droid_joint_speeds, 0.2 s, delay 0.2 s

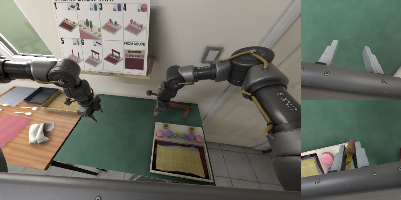R joints 96 10 -112 99 -54 2 94, 500 -12 907, 2 25 -97, 99 -10 0, 21. L joints 108 48 -117 126 -72 2 69, 425 322 951, 0 0 -100, 99 -10 0, 55. Torso joints 750. Base. Head 3 49. Camera 129 5 1443, 66 3 -75, 5 -100 0

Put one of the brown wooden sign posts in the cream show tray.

[0.11, 0.21, -0.08, 0.39, 0.06, -0.08, 0.13, 1.00, 0.03, 0.01, 0.01, 0.01, -0.01, 0.03, 0.01, 0.50, -0.011, 0.000, 0.000, 0.00, 0.00, 0.00]
